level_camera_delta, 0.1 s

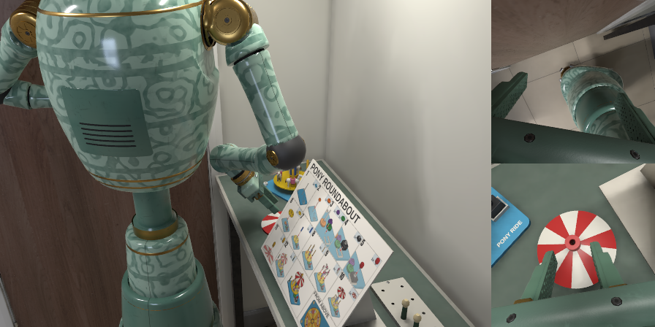R 55 789 1262, 64 77 0, 0 0 -100, 43. L -428 689 1431, 7 98 20, 95 0 -31, 110. Base. Camera 866, -2 46 89, 100 4 0

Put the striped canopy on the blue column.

R511512501500500500493 L500500500 B500500500
